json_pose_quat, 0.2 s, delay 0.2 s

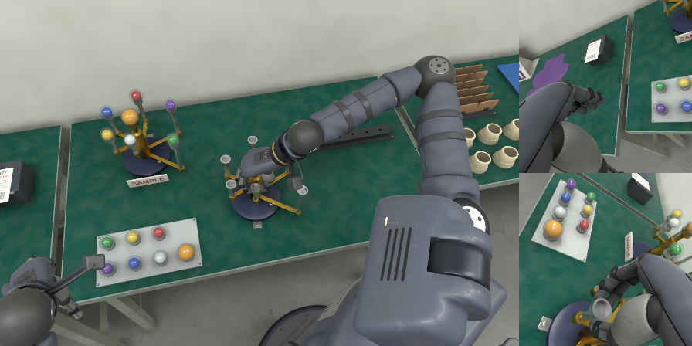R 456 -76 178, -1 0 -100, 71 70 0, 19, tips 15 28 124, 24 63 125, 6 63 125, -10 42 56, -22 42 51. L 474 381 311, 0 0 -100, -100 0 0, 96, tips 15 12 123, 21 -106 124, 4 -106 125, -13 -107 122, -28 -104 102. Base. Camera 98 242 1008, 39 -36 -85, -67 -74 1
{"right": {"position": [0.456, -0.076, 0.178], "rotation": [0.003, -0.385, -0.923, 0.001], "gripper": 0.019, "thumb": [0.015, 0.028, 0.124], "index": [0.024, 0.063, 0.125], "middle": [0.006, 0.063, 0.125], "ring": [-0.010, 0.042, 0.056], "little": [-0.022, 0.042, 0.051]}, "left": {"position": [0.474, 0.381, 0.311], "rotation": [0.000, 0.707, -0.707, 0.000], "gripper": 0.096, "thumb": [0.015, 0.012, 0.123], "index": [0.021, -0.106, 0.124], "middle": [0.004, -0.106, 0.125], "ring": [-0.013, -0.107, 0.122], "little": [-0.028, -0.104, 0.102]}, "base": [0.000, 0.000, 0.000]}

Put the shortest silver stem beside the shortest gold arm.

{"right": {"position": [0.457, -0.076, 0.171], "gripper": 0.005, "thumb": [0.017, 0.048, 0.118], "index": [0.022, 0.053, 0.122], "middle": [0.006, 0.054, 0.121], "ring": [-0.010, 0.043, 0.056], "little": [-0.021, 0.042, 0.051]}}
